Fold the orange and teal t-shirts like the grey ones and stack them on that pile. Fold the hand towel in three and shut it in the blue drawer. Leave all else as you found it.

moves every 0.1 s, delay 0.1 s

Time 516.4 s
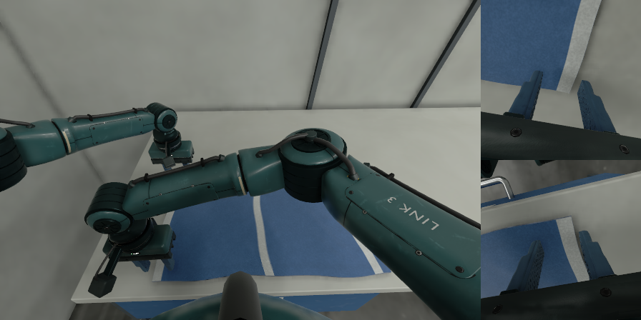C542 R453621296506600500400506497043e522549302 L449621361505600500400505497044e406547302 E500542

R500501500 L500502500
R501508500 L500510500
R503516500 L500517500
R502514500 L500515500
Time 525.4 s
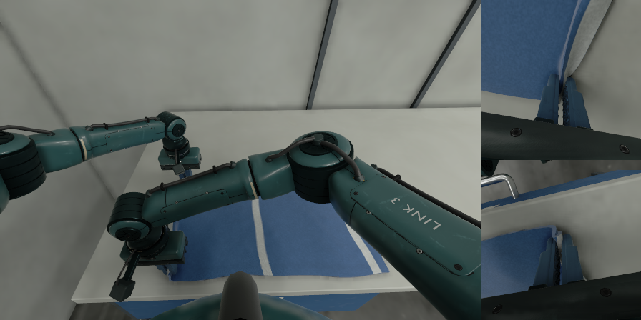C542 R458627297507600501400507497004e526552304 L454627362506600500400506497007e410551303 E500542

R506482500499500507500 L506482500500500507500
R512476501500500509500 L513476501500500509500e515482507
R517475501500500509500 L517475500500500509500e522480510
R519476501499500509500 L519475501500500510500e526483509
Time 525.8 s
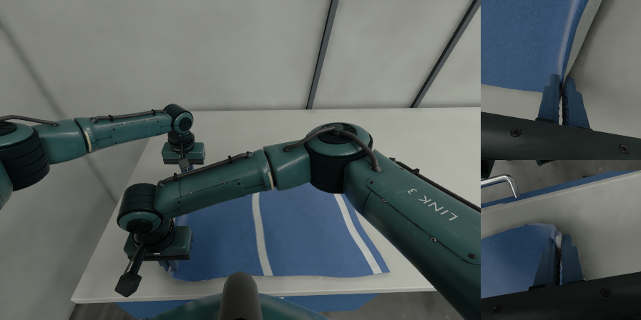C542 R461620297498600500400498497004e534548307 L457621362498600500400498497006e414546305 E500542

R519476501499500510500 L519475501500500510500
R522479501499500510500 L522478500500500509500
R525481501500500509500 L525479500500499509500
R526481501500500509500 L526481501500499510500
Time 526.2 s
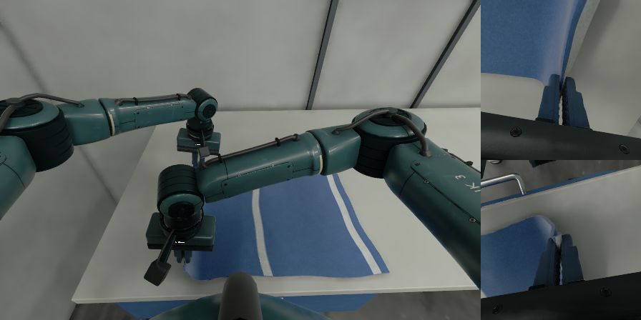C542 R469611297484599499401484497004e551545310 L466611362484599499401484497006e426541308 E500542

R526482501499500509500e543494496 L526481501500500510500
R527486501499500509500e545496493 L528486500500500509500
R529491501499500508500e547498490 L530490501500500508500
R530493501500500508500e546503486 L530492501500500508500
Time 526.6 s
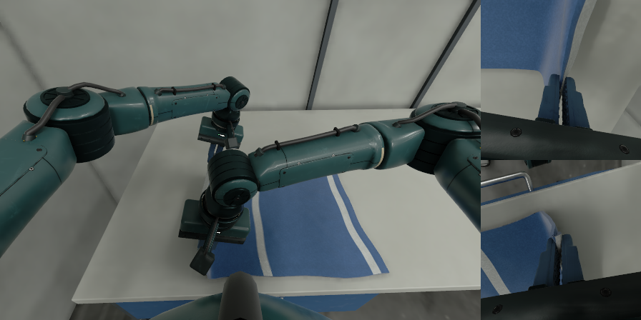C542 R481603298470596499405470497004e571543308 L477603362471596499404471497006e443538310 E500542

R528493501500500507500e543504484 L528492501501500508500
R517496500500500505500e526503488 L517495500
Re509499496 L506499499500500502500
R499501500
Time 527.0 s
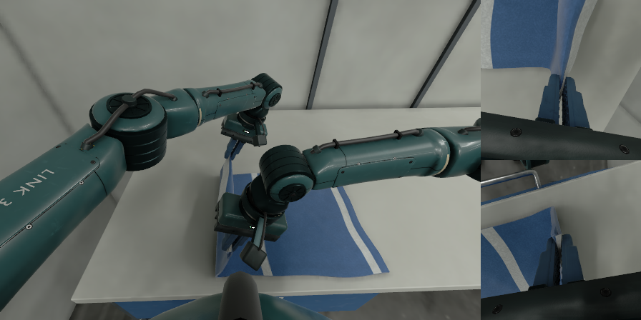C542 R491601298461592499408461497004e587544303 L488601363461592499408461497006e461539307 E500542

hold
hold
hold
hold
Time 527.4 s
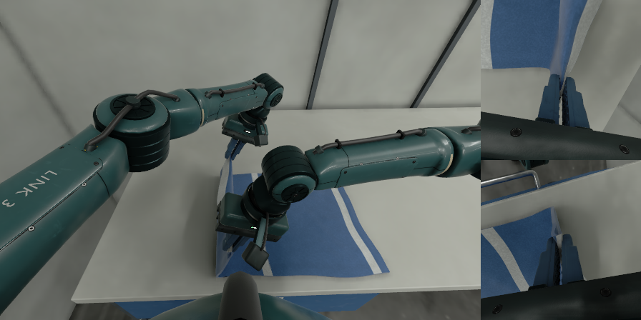C542 R492600298461592499408461497004e588543303 L488600362461592499408461497006e462539307 E500542

hold
hold
hold
hold
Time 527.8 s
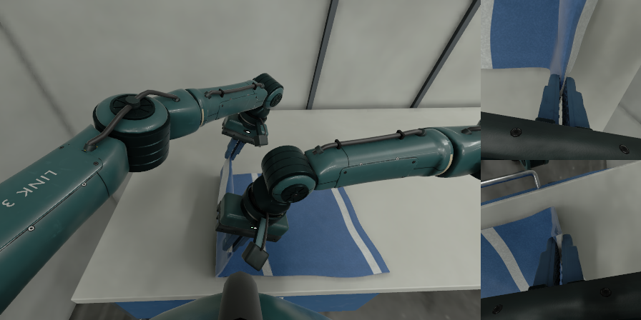C542 R492600298461592499408461497004e588543303 L488600362461592499408461497006e462539307 E500542

hold
hold
hold
hold
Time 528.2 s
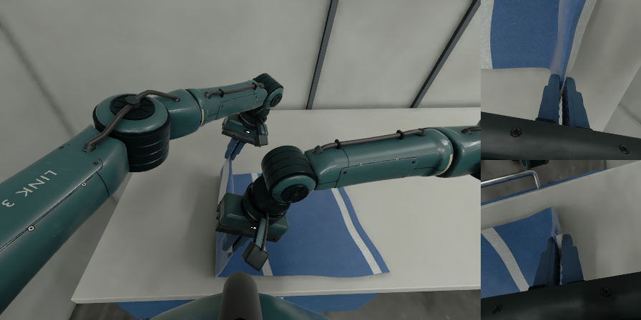C542 R492600298461592499408461497004e588543303 L488600362461592499408461497006e462539307 E500542

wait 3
R499500500 L499500500
R498500500 L498500500 B500498500
R497500500 L497500500 B500497500
R497500500 L497500500 B500496500
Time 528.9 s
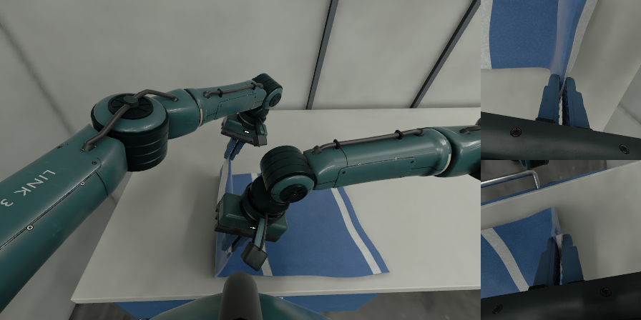C542 R491600298461592499408461497004e587543303 L488600362461592499408461497006e461539307 E500542

R496500499 L496500500 B501495500
R494500499 L494500500 B501494501
R493500500 L494500500 B501493501
R492500500 L493500499 B501492500
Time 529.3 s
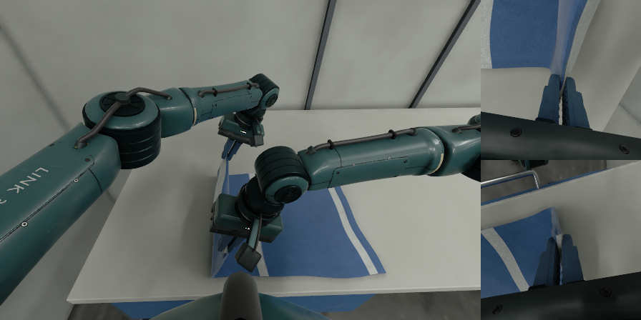C542 R489600298461592499408461497004e585543304 L486601362461592499408461497006e458538308 E500542

R492500499 L492500499 B501492500
R491500499 L491500499 B501491500
R490500499 L489500499500501500500 B501490501
R489500499 L489500499 B501488501
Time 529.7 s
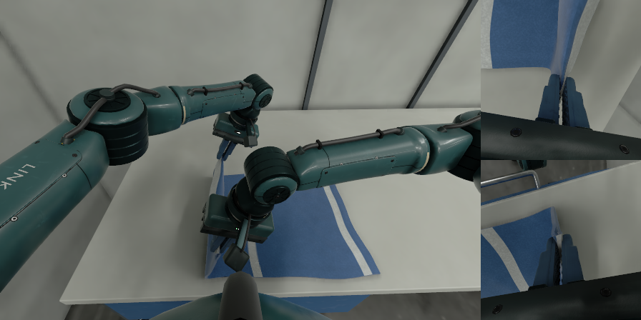C542 R485600297461592499408461497004e581543305 L482601362461592499408461497006e454538309 E500542

R488500498 L489500499 B501488501
R488500498 L488500499 B501487500
R487500499 L487500499 B501487500
R486500499 L487500499e487496501 B501486501
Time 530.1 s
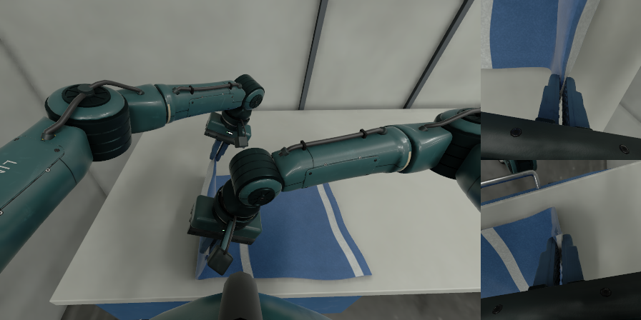C542 R480600297461592499408461497004e576544307 L477600361461592499408461498006e447537309 E500542

R486500498 L486500499e487494501 B502485501
R485499498 L485500499 B502485501
R485500499 L485500499 B502485501
R484500499 L485501499 B501484501
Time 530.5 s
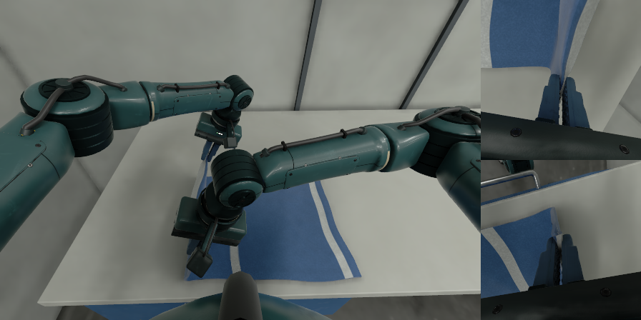C542 R474601296461592499408461497004e569544308 L471601361461592499408461498006e441535310 E500542

R484499498 L485500499 B501483501
R485499498500501500500 L485500498 B502483501
R484500499 L484499498 B502483501
R483500499 L483500499 B502483501
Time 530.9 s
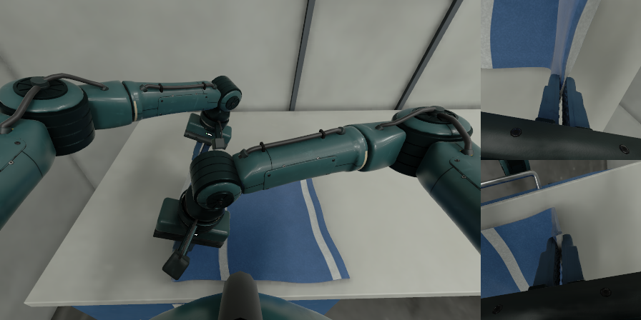C542 R467600295461592499408461498004e562545310 L464601360461592499408461498006e434535310 E500542

R483500498500500501500 L483500499 B502483501
R483500498 L484500499500501500500 B502483500
R483500499 L484500499 B501483500
R483500498e483498500 L483500499 B501483501
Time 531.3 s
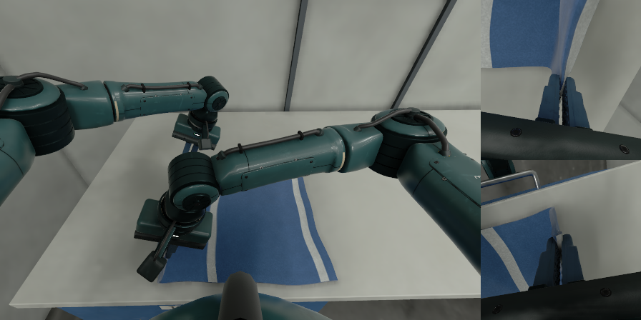C542 R459600295461592499408461498004e554545310 L457601360461592500408461498006e427534309 E500542

R483500498e483497500 L483500498e488495498 B502483501
R484500499 L484500499 B502483501
R485499499 L485500499 B502483501
R484499498 L485500499 B501483501
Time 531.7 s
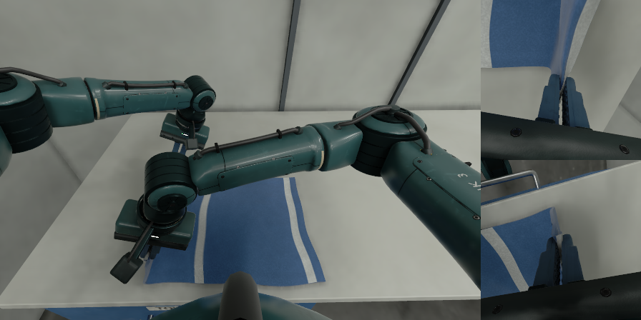C542 R452600294461592499408461498004e547544310 L450600359461592500408461498006e421532307 E500542

R484500498500501500500 L485499499 B501484501
R485500499 L485500499 B502485501
R486500499 L486500499499501500500 B502485501
R486500499 L486500499 B502485501
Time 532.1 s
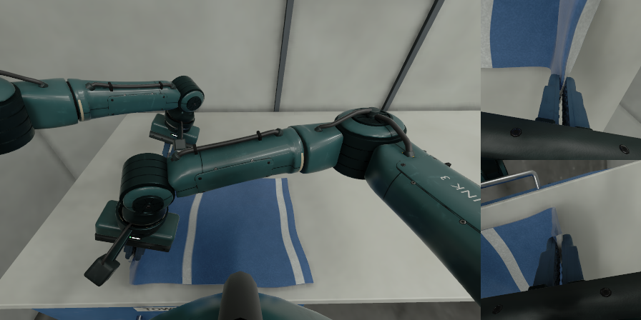C542 R446600294461592500408461499004e540545309 L444600358461592500408461498006e416532306 E500542

R487500498 L487500499 B501486500
R487500498 L487500499 B501487500
R488500499 L488500499 B501488501
R489500499 L489500500 B501489501
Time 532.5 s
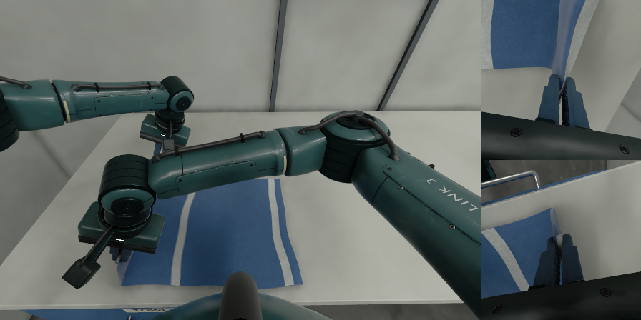C542 R440600293461592500408461499004e535545308 L438600358461592499408461499006e411532304 E500542

R489500499 L490500500 B501489501
R490500499 L491500499 B501490500
R491500499 L491500499 B501491500
R492500499 L492500499 B501492500
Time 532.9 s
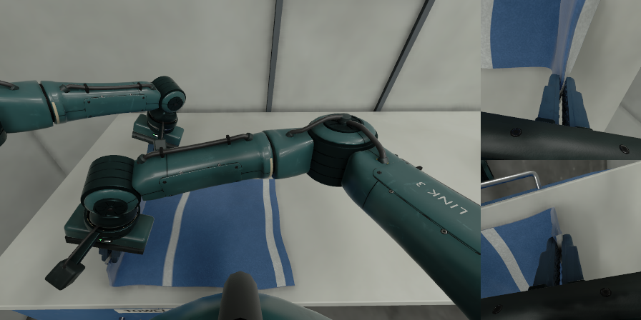C542 R436600293461592500408461499004e531546306 L434600358461592500408461499006e408532303 E500542

R493500499 L493500500 B501492501
R494500499 L494500500 B501493501
R495500500 L495500500 B500495500
R495500500 L496500500 B500496500
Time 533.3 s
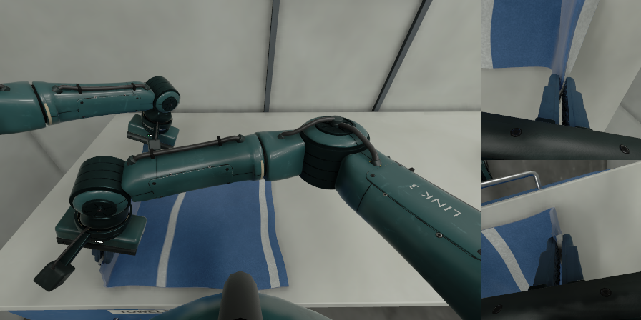C542 R433600292461592500408461499004e528546305 L431600357461592499408461499006e406532302 E500542

R496500499 L497500499 B500497500
L498500500 B501497500
R499500500
L499500500
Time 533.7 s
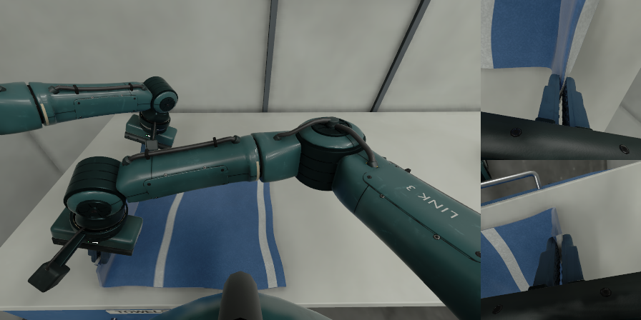C542 R432600292461592500408461499004e527546305 L430600357461592500408461499006e406532301 E500542

hold
hold
hold
hold
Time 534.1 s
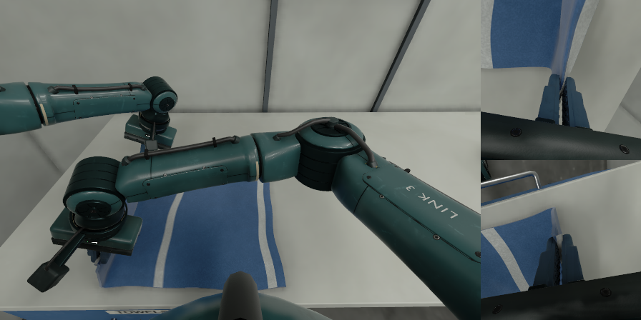C542 R431600292461592500408461499004e527546305 L430600357461592499408461499006e406532301 E500542

hold
hold
hold
R510503501500500505500 L510503501500500504500
R521507502500500509500 L521506501501500509500
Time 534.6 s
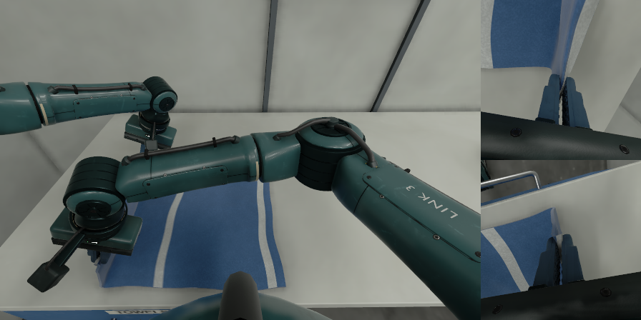C542 R431600292461592500408461499004e527546305 L430600357461592499408461499006e405532301 E500542

R526508502499500511500 L527507502501501511500
R525509501499500510500 L526507502500501511500
R523512500500500510500 L524511501500500510500
R523515500500500509500 L524515500501500510500
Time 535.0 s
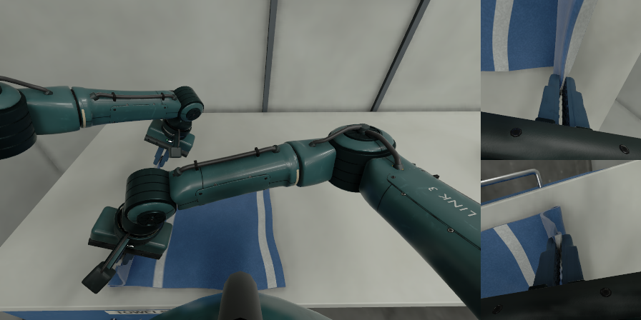C542 R442604293447585500415447499004e547554308 L441604358447585500415447500006e422535308 E500542

R524516500499500509500e537518497 L524516500501500509500
R523516500499500509500e537517495 L523516501500500509500
R519517500500500508500e532517493 L520516500500500508500
R516517500500500507500e526516492 L517517500501501506500
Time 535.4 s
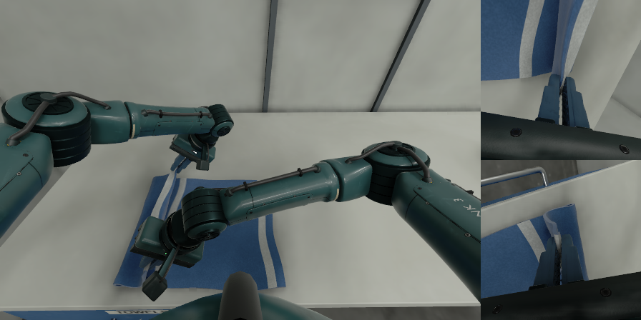C542 R451610293437578499422437500004e559560307 L449610358437577499423437500006e434540310 E500542

R515517499500500506500 L515516500501501506500
R513515500500500506500 L514515500500500505500
R509509500 L510509500500500503500
R503503500
